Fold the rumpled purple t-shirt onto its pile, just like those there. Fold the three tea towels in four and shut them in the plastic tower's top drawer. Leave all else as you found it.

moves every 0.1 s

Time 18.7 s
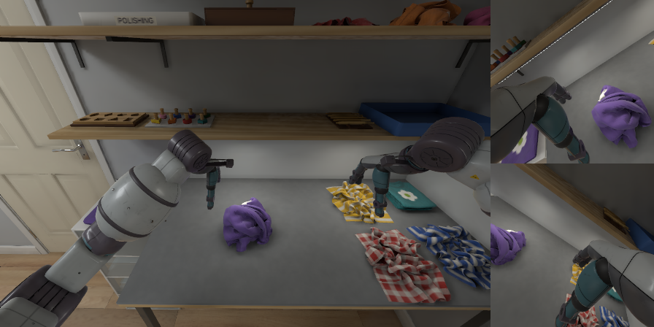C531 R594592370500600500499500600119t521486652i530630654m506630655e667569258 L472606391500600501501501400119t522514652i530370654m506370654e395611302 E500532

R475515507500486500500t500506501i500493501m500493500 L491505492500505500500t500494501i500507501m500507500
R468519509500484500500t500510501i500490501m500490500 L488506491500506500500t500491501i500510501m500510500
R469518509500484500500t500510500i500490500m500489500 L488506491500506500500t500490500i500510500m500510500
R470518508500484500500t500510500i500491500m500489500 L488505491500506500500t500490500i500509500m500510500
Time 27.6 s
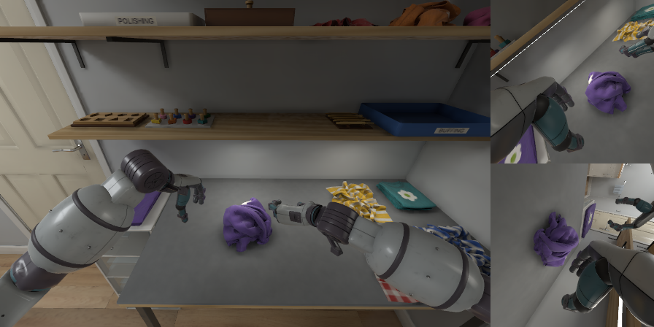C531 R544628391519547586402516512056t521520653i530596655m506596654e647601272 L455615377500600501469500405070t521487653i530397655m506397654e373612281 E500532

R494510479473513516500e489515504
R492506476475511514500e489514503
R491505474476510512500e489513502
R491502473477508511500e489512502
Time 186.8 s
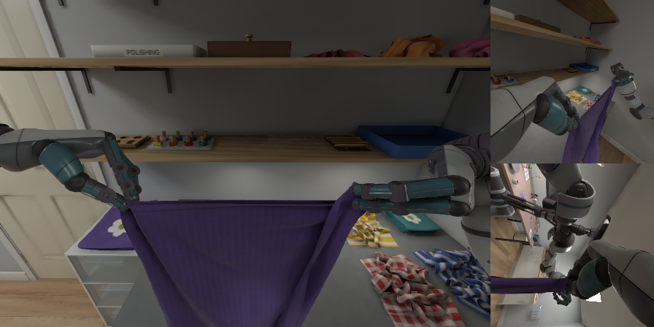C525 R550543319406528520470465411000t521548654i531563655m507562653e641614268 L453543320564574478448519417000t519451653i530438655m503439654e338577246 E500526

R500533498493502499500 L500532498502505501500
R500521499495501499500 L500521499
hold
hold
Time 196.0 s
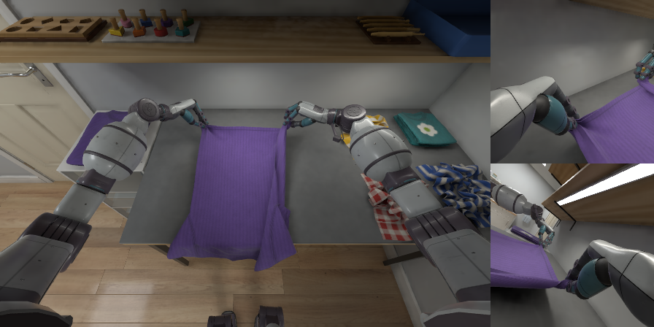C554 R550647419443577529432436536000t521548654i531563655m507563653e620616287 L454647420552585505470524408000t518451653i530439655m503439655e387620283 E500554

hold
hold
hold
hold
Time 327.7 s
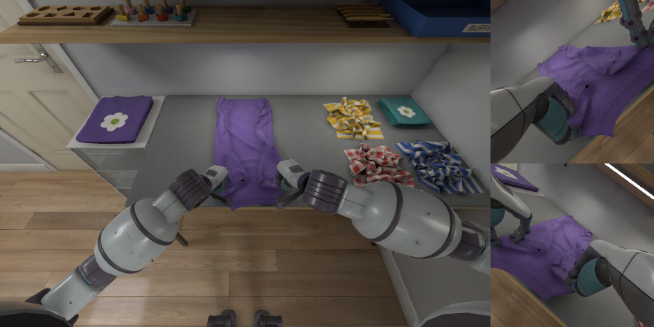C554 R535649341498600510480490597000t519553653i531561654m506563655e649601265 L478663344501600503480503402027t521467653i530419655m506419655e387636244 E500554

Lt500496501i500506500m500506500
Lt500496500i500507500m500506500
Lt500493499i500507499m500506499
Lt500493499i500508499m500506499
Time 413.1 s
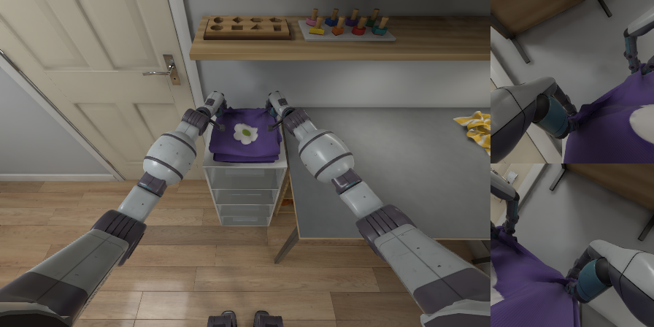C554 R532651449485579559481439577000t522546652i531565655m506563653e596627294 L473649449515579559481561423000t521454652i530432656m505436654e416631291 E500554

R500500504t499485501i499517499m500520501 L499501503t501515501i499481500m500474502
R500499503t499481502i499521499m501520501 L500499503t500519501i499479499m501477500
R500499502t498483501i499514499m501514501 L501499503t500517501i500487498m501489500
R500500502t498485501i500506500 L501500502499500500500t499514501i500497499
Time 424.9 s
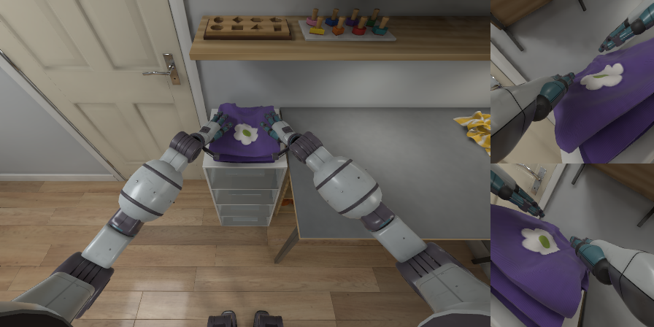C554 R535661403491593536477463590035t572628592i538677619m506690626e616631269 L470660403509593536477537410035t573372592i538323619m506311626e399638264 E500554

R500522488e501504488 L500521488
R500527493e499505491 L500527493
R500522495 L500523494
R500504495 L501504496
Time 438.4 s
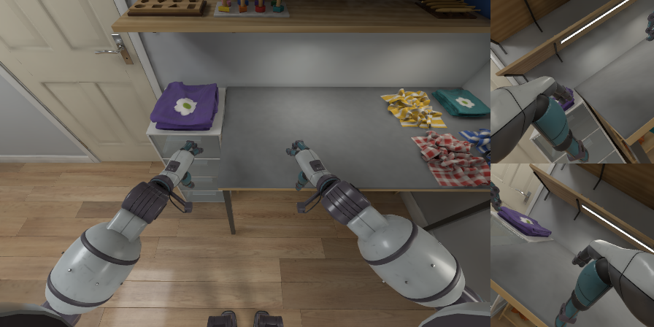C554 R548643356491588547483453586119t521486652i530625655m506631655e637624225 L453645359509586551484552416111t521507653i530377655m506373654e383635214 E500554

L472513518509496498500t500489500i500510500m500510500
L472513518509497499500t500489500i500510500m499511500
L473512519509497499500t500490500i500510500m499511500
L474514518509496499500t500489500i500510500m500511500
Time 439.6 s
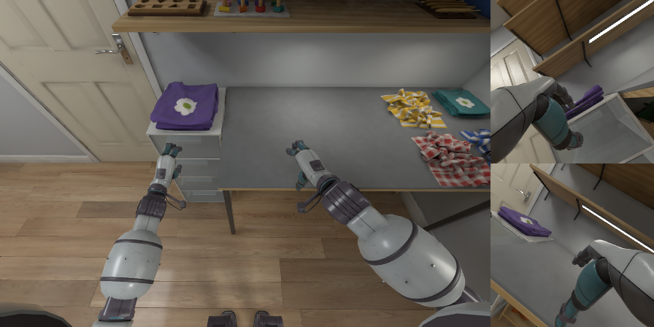C554 R548643356491588547482453586119t521486652i530625655m506631655e637624226 L428665385503555584498584445058t521482653i530404655m506403654e422652212 E500554

L494519518512496500500t500496500i500502500m500501500
L496517517511497500500t500500501i500498500
L498514516511499500500t500501500
L498510515510499500500t500501500m500499500
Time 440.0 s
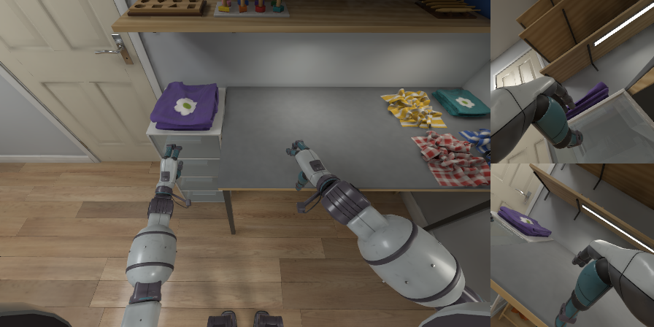C554 R548643356491588547483453586119t521486652i530625655m506631655e637624225 L426672392501539592500592461056t521480654i530404655m506404654e438655222 E500554

L499509514510499500500
L500508514510500500500
L500509515510500500500
L500509515511500500500
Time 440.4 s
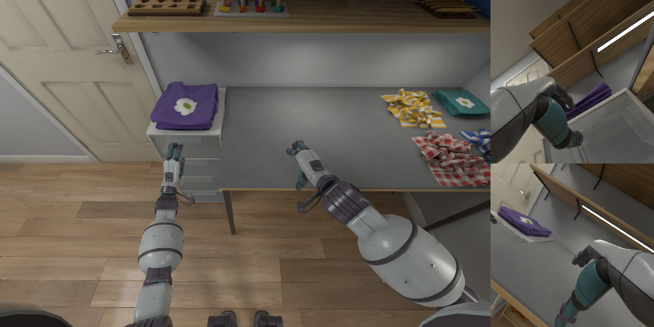C554 R548643356491588547483453586119t521486652i530625655m506631655e637624226 L425675398500524597499597476057t521481653i530404655m506403654e444655234 E500554

L500508514510500499500
L500505509506500499500
hold
hold
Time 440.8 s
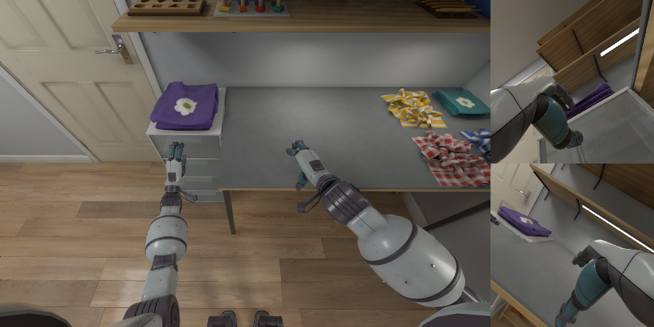C554 R548643356491588547483453586119t521486652i530625655m506631655e637624225 L426677402501514599500599486057t521481653i530404655m506403654e445654244 E500554

hold
L500500500
hold
L500501501
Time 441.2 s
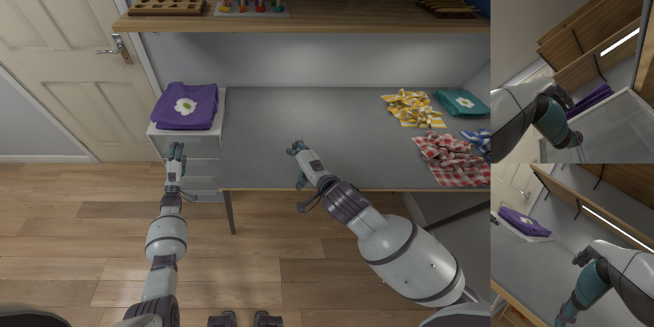C554 R548643356491588547482453586119t521486652i530625655m506631655e637624225 L426677402501515599500599485057t521481653i530404655m506403654e445654244 E500554

hold
hold
L499500500
hold
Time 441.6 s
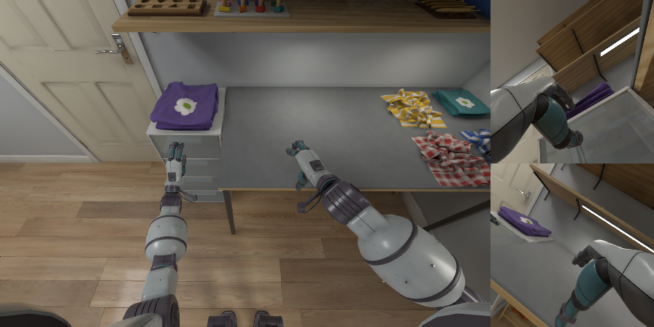C554 R548643356491588547482453586119t521486652i530625655m506631655e637624225 L425677403500515599500599485057t521481653i530404655m506403654e445654244 E500554

hold
L500499507502500500500t500496500i500504500m500503500
L499499513504500500500t500495500i500505500m500505500
L499499517505500500500
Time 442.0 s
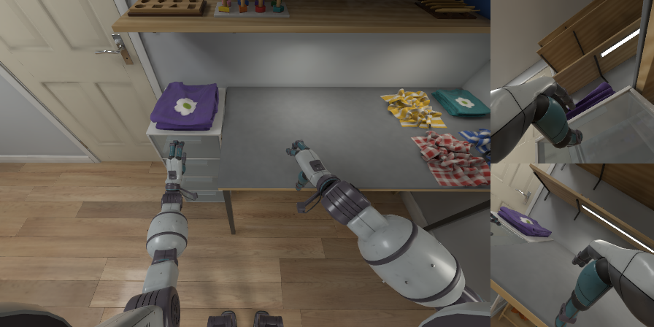C554 R548643356491588547482452586119t521486652i530625655m506631655e637624226 L425676406500511599500599489049t521477653i530408655m506407654e444654248 E500554

L499500516505500500500t500493499i500505499
L499499516505500500500t500499500i500501500
L498499515505500500500t500496500i500503500m500502500
L499499515t500502500i500499500m500501500
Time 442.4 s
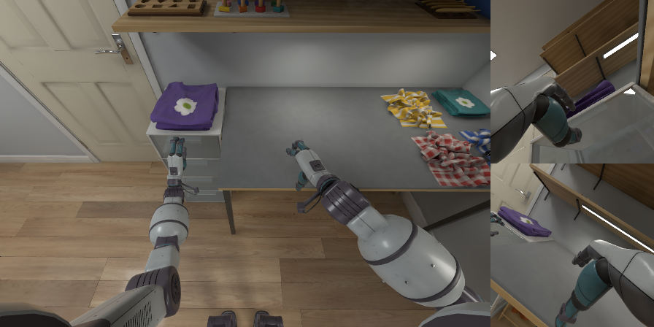C554 R548643356491588547482453586119t521486652i530625655m506631655e637624225 L424675413501503600500600497043t521473653i530411655m506409654e443651260 E500554

L500500516501500500500i500499500
L501500516
L501500514
L500500509500500500500
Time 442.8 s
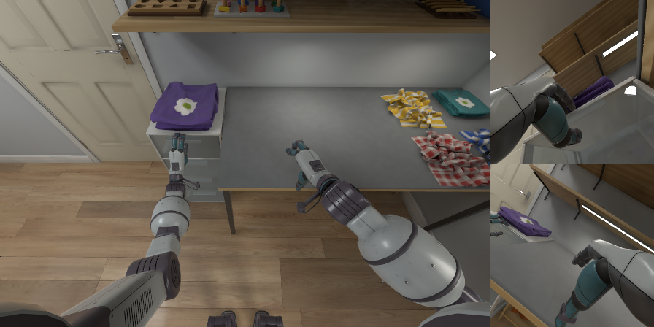C554 R548643356491588547483453586119t521486652i530625655m506631655e637624225 L425675419501502600500600498046t521475653i530409655m506409654e442648269 E500554

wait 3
Lm500499501
hold
Lt500497500i500503500m500502500
L500499502t500495500i500505500m500505500
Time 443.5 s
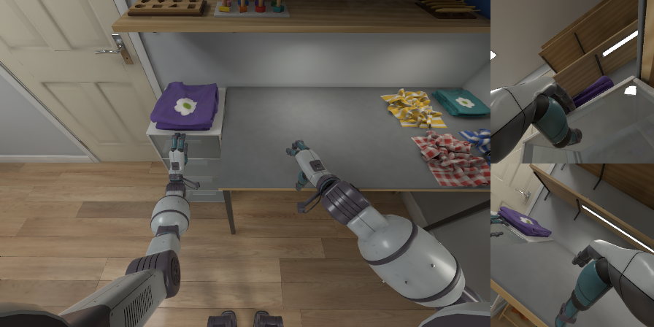C554 R548643356491588547482452586119t521486652i530625655m506631655e637624226 L424675419500502600500600498045t521475653i530410655m506410654e442647270 E500554

hold
Lt500496500i500505500m500504500
Lt500497500i499500500m500504500
Lt500497501i500500499m500504501
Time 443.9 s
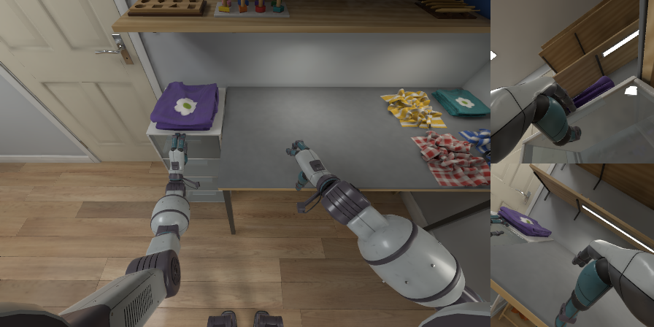C554 R548643356491588547482452586119t521486652i530625655m506631655e637624226 L424675419500502600500600498035t522470653i530413655m506415654e442647270 E500554

Lt500497501i500500499m500504501
Lt500496500m500504501
Lt500494499i500499500m500505500
Lt500494500m500505500
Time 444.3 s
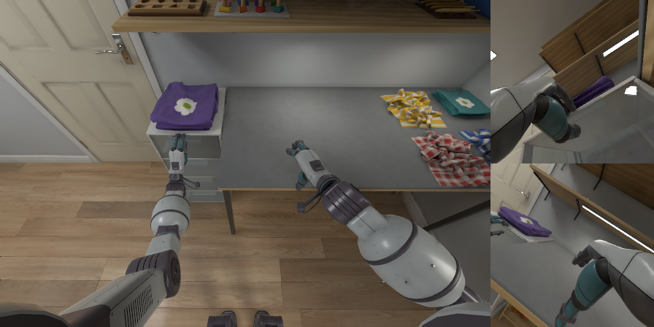C554 R548643356491588547482452586119t521486652i530625655m506631655e637624226 L424675419500502600500600498028t522465653i530412654m506421655e442647270 E500554

Li500499501m500505500
Lt500496500i500499500m500499500
Lt500494498i500503500m500502499
Lt502480493i500513497m500507497
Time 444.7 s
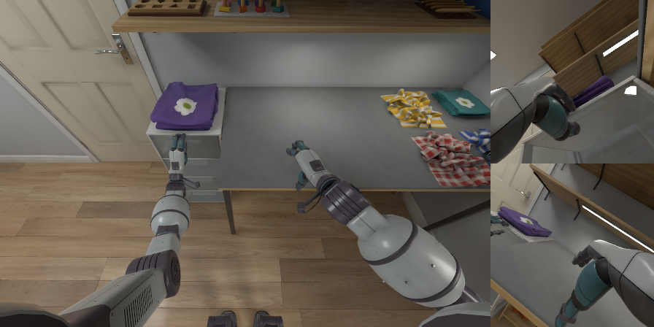C554 R548643356491588547482452586119t521486652i530625655m506631655e637624226 L425675419500502600500600498023t522461654i530412654m506422654e442647270 E500554

Lt503469487i500521494m500512495
Lt504465485i500524493m501513495
Lm501513495
L500500498
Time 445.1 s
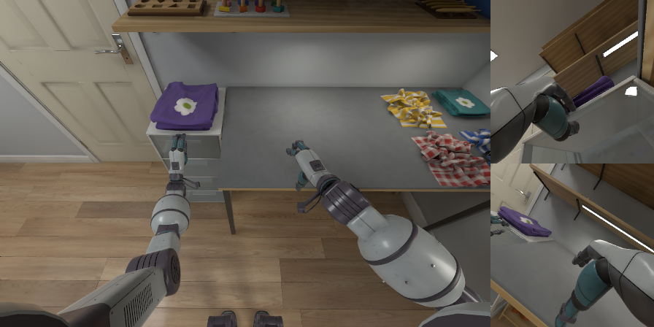C554 R548643356491588547482453586119t521486652i530625655m506631655e637624225 L425675419501501600501600499020t522458652i530413654m506423654e442647271 E500554

L500500493
L500500488
L500500484
L500499485i499512496m500515494
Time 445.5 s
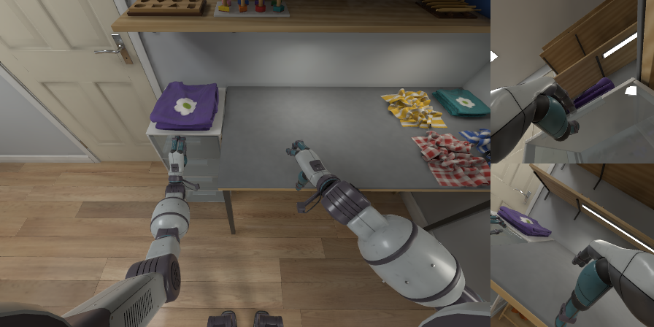C554 R548643356491588546482453586119t521486652i530625655m506631655e637624225 L424675416500501600500600499014t522457652i530423652m506423654e442649266 E500554

L500499486499500500500e506506482
L500499487
L500499487
L500499490
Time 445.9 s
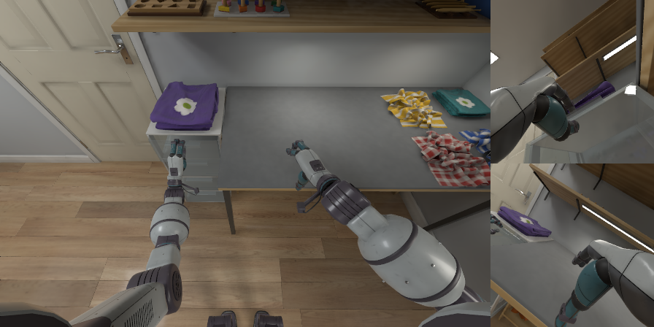C554 R548643356491588547482453586119t521486652i530625655m506631655e637624225 L425675410500501600500600499014t522457652i529423652m506423654e444651260 E500554

hold
hold
L499499499
hold
L499499493
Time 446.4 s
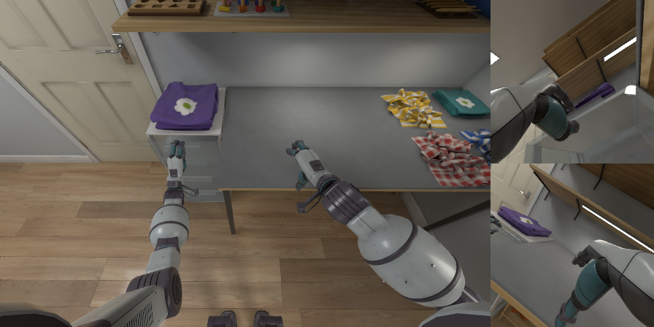C554 R548643356491588547482453586119t521486652i530625655m506631655e637624225 L425675409500501600499600499014t522457652i529423652m506423654e444651259 E500554

L499499481
L499499472
L499499468
L499499469t503468486
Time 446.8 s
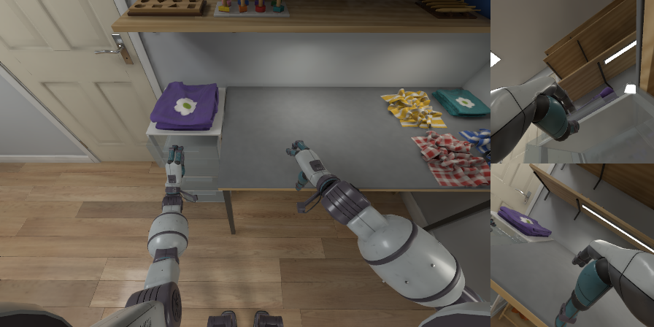C554 R548643356491588547482453586119t521486652i530625655m506631655e637624225 L425676400500501600500600499014t522457652i529423652m506423654e445654249 E500554

L499499469
L499499470
L499499469
L499499469
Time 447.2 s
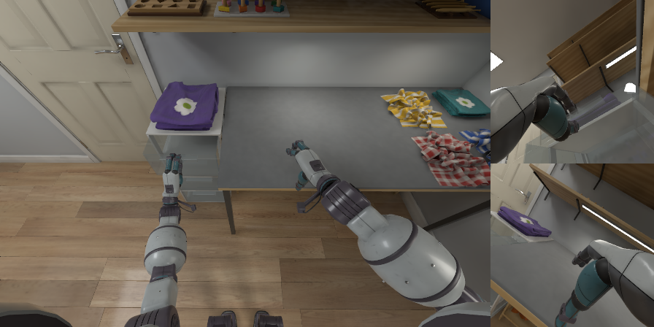C554 R548643356491588547482453586119t521486652i530625655m506631655e637624225 L425676388500501600499600499014t522457652i529423652m506423654e446655236 E500554

L498499469
L498499469e496501466
L498499469e489499465
L498499469e485498465
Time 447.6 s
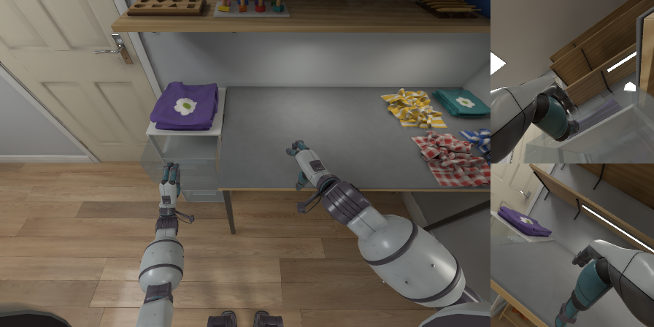C554 R548643356491588546483453586119t521486652i530625655m506631655e637624225 L424676375500501600500600499014t522457652i529423652m506423654e445656223 E500554

L498499469e484497465
L499499469e483496466
L498499469e482494467
L498499476e486495474
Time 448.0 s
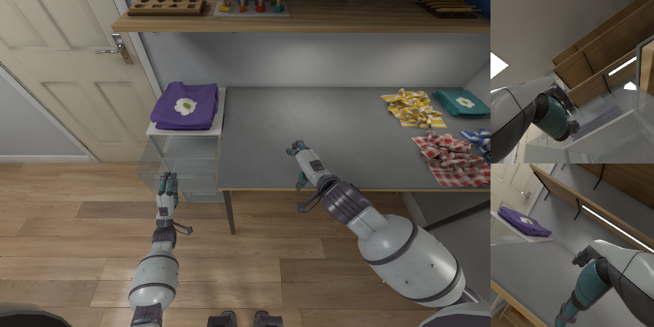C554 R548643356491588547482452586119t521486652i530625655m506631655e637624225 L425676363500501600500600499014t522458652i529423652m506423654e438654210 E500554

L498499487e492497486
hold
hold
Lt502468487m501515494
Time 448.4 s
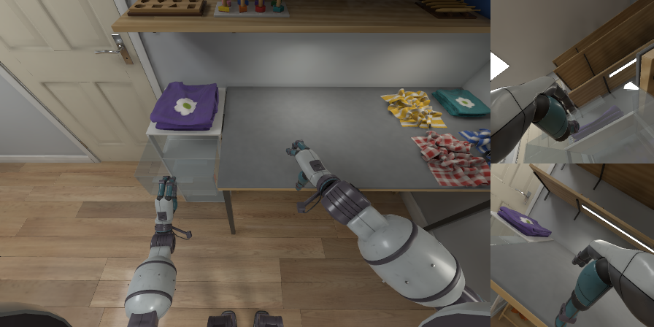C554 R548643356491588547483453586119t521486652i530625655m506631655e637624225 L424676360500501600499600499014t522457652i529423652m506423654e437653207 E500554

L499499498
L499499496e494498493
L499499493e490497490
L500500491e490497489
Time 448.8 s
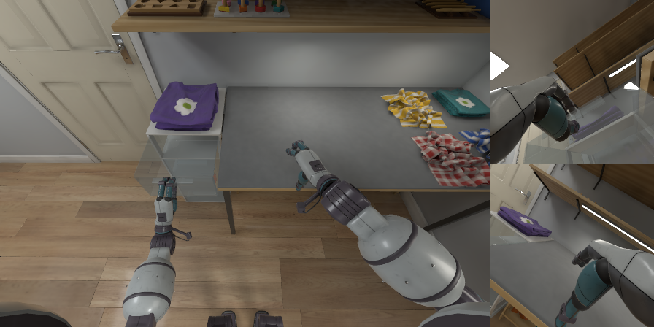C554 R548643356491588546482453586119t521486652i530625655m506631655e637624225 L425676358500501600500600499014t522457652i529423652m506423654e435653205 E500554

L500500491e491497489
L500500491e491496489
L500500493e493497491
Le496498494
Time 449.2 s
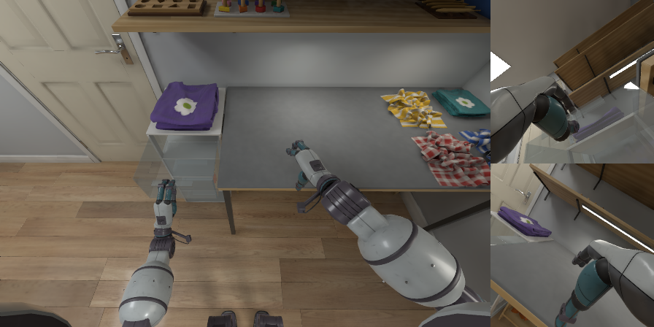C554 R548643356491588547482453586119t521486652i530625655m506631655e637624225 L425676356500501600500600499014t522457652i529423652m506423654e432652203 E500554

hold
hold
hold
L500500495e496498493
L500500491e492496490
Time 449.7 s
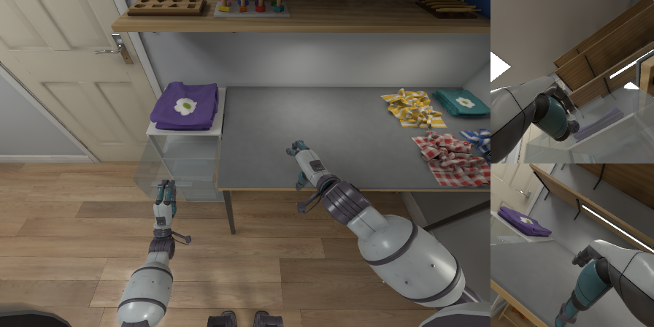C554 R548643356491588546482453586119t521486652i530625655m506631655e637624225 L425676355500501600500600499014t522457652i529423652m506423654e431652202 E500554

L500500489e490495488
L500500490e491495489
L500500493e494497491
hold
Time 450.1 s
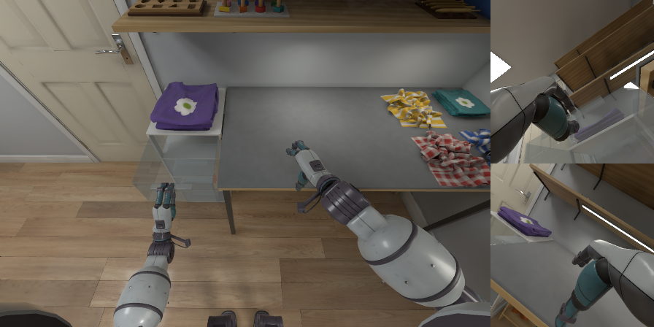C554 R548643356491588546482453586119t521486652i530625655m506631655e637624225 L425676352500501600500600499014t522457652i529423652m506423654e427650199 E500554

hold
hold
Lt500484494i500506498m500508497e495498497
L500500500t500499500i500501500m500501500
Lt500501500i500499500m500499500
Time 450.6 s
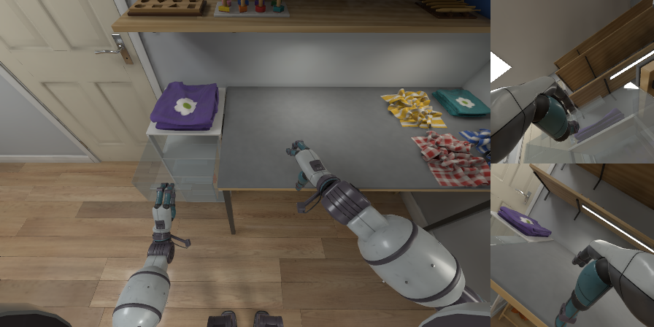C554 R548643356491588547482453586119t521486652i530625655m506631655e637624225 L425676352500501600500600499016t522458652i529422652m506422654e426650199 E500554

Le496498498
Lt500500499i500499500m500499500
Li500499500
Lt500504500i500495500m500495500
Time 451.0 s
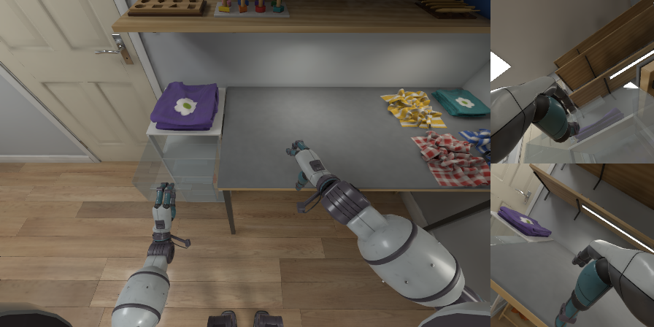C554 R548643356491588547482453586119t521486652i530625655m506631655e637624225 L425676352500502600500600498020t522460652i529420653m506420654e425650199 E500554

Lt500513501i500487501m500490500
Lt500515501i500486502m500489500
Lt500510500i500491501m500494500
Li500498501
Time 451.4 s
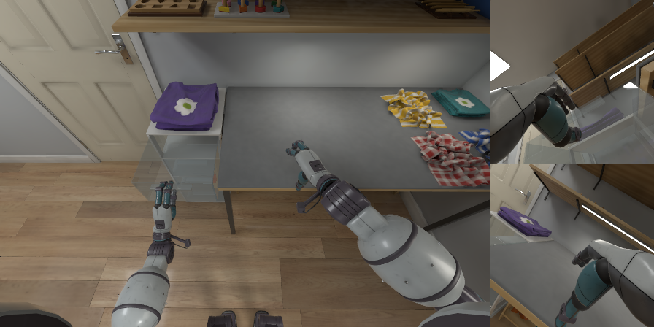C554 R548643356491588547483453586119t521486652i530625655m506631655e637624225 L425676352500502600500600498046t521474653i529406654m506409654e425650199 E500554

hold
Li500502500
Lt500500501i500502500
L500499500i500503500
hold
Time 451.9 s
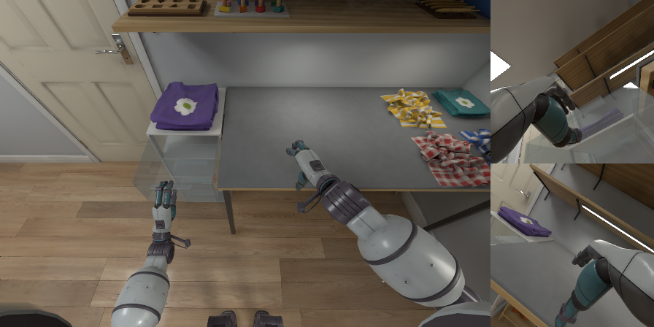C554 R548643356491588547482453586119t521486652i530625655m506631655e637624225 L425676352500502600500600498045t521475653i529409655m506409654e425650199 E500554

hold
hold
L500499489498500500500t500498500i500502500m500501500
L500498478497500500500t500497499
L500497472497500500500t500492498i500505499m500502499
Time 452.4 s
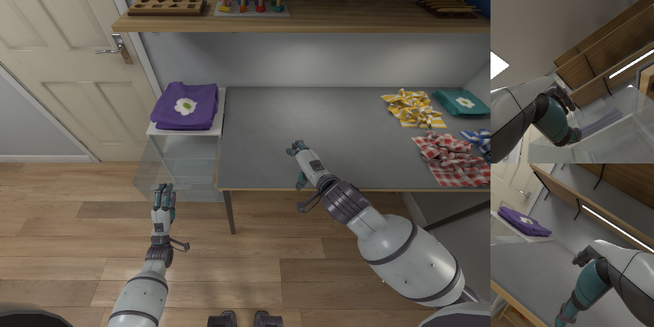C554 R548643356491588546482453586119t521486652i530625655m506631655e637624225 L425676347500505600500600495042t521473653i529411655m506410654e425648193 E500554

L500495475496500500500t500499500i501500500m500501500
L501487485492500500500t500499500i500501500
L503478496488500500500t500503501i500498501
L504472500485500500500i500499500
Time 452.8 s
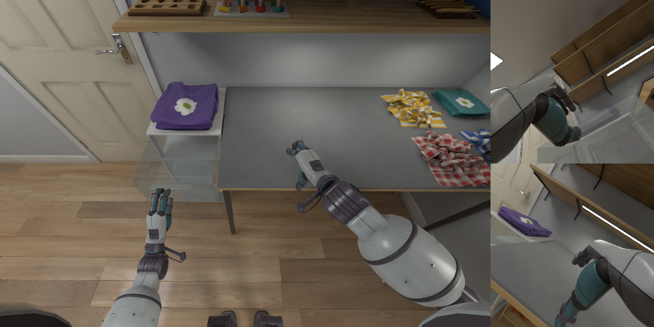C554 R548643356491588547482452586119t521486652i530625655m506631655e637624225 L425671341500516599500599484039t521471653i530413655m506411654e424643181 E500554

L505472500484500500500
L505471500485500500500
L506472501485501500500
L510476506485502501500
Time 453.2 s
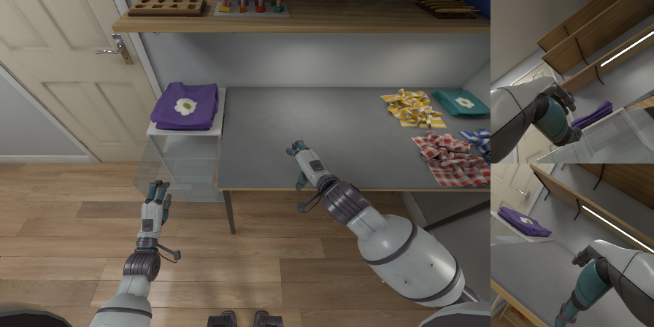C554 R548643356491588547483452586119t521486652i530625655m506631655e637624226 L427660341501539592500592461040t521472653i530412654m506411654e423639171 E500554

L513480511485503501500
L516482514486503501500
L517483515486503501500
L517483515486503501500
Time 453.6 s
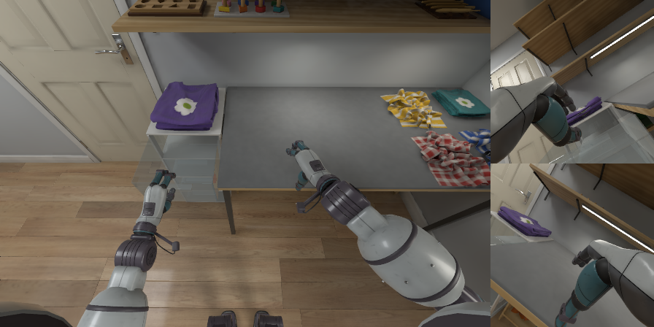C554 R548643356491588547483453586119t521486652i530625655m506631655e637624225 L434653346503558581497582442040t521472653i530412654m506411654e423640173 E500554

L516482515486504501500
L516483514485504502500
L516483515485504502500
L517483515486503501500
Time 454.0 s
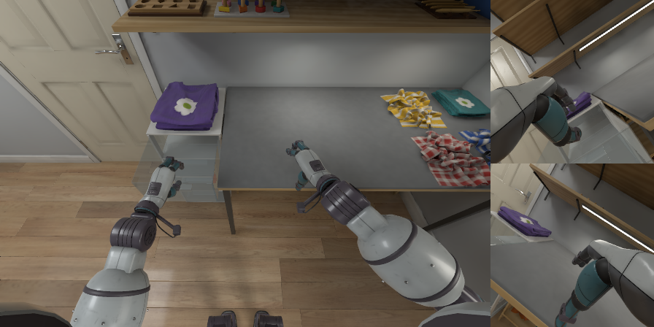C554 R548643356491588547482452586119t521486652i530625655m506631655e637624226 L441647352505574567492567426040t521472653i530412654m506411654e422645185 E500554

L517483515486503501500
L517483515485504501500
L515484514486504501500
L509490509491502501500
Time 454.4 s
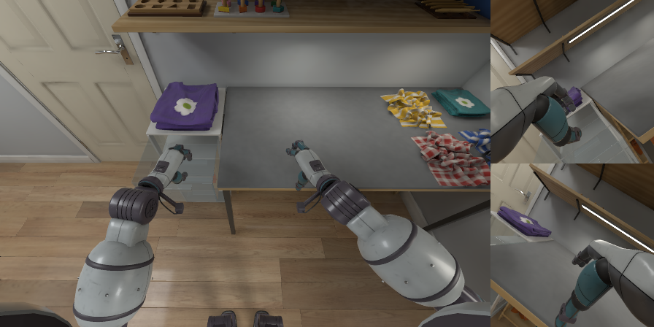C554 R548643356491588547483452586119t521486652i530625655m506631655e637624226 L448640357507586550487551415040t521472653i530412654m506411654e420650204 E500554

hold
hold
hold
hold
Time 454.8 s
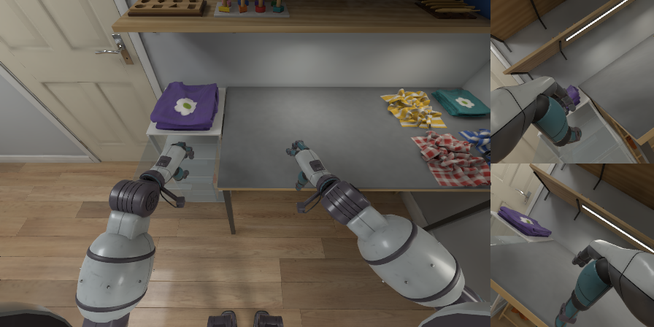C554 R548643356491588547482452586119t521486652i530625655m506631655e637624226 L449639358507588548487548413040t521472653i530412654m506411654e419650208 E500554

hold
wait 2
L500500500
hold
hold
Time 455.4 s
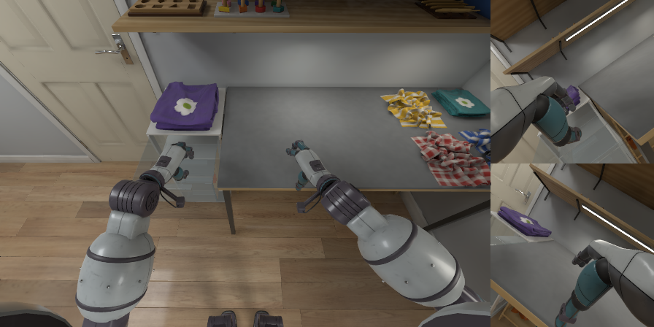C554 R548643356491588547482453586119t521486652i530625655m506631655e637624226 L449639358507588548487548413040t521472653i530412654m506411654e419650207 E500554

E492497
E469486
E435470
E403455
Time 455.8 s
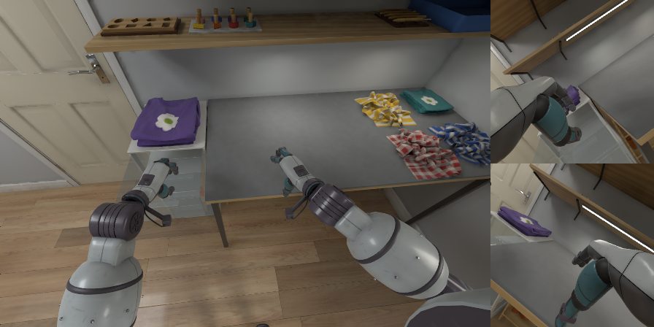C550 R529644361484588545469453582119t521486652i530625655m506631655e637625245 L431640347499588548500548412040t521472653i530412654m506411654e425651194 E491550

E382445
E378443
E392450
E423464
